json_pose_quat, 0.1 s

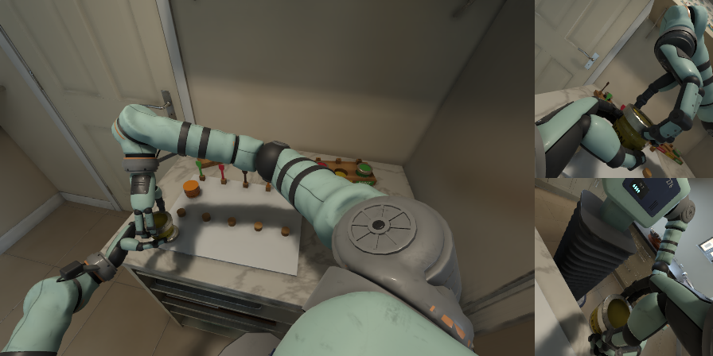R 439 -121 184, 0 0 -100, -72 70 0, 52, tips 13 7 104, 18 71 105, 3 71 105. L 440 -122 148, -50 -87 -3, -87 50 0, 47, tips 13 -9 104, 17 -69 106, 3 -67 106. Base. Head -48 41. Camera 74 -63 588, 47 -56 -68, -74 -67 4
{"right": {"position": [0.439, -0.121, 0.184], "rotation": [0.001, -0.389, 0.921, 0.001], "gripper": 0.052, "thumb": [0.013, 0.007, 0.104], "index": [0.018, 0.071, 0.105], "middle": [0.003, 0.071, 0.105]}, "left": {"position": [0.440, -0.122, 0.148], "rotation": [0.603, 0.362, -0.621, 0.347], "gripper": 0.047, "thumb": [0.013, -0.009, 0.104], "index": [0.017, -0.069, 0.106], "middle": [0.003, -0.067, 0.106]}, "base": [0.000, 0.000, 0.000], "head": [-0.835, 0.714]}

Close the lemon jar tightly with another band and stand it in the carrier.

{"right": {"gripper": 0.037, "thumb": [0.014, 0.030, 0.101], "index": [0.017, 0.057, 0.104], "middle": [0.005, 0.064, 0.104]}, "left": {"gripper": 0.030, "thumb": [0.014, -0.024, 0.102], "index": [0.017, -0.063, 0.105], "middle": [0.003, -0.064, 0.105]}}
